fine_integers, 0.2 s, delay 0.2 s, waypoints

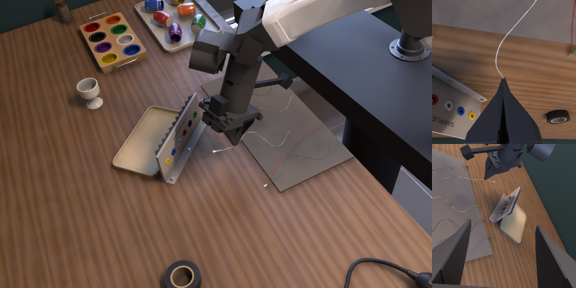R 217 -233 1013, 71 64 -31, 66 -45 60, 75. L 426 5 858, 41 7 -91, -21 98 -2, 0. Camera 713 549 1547, -27 -61 -75, -86 50 -10
21651,-23333,101296,-19130,-16382,-18304,7500,42621,486,85780,-2859,26958,405,0

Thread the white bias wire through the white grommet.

21655,-23348,101299,-19139,-16378,-18306,7500,43376,886,86047,587,27205,-345,0
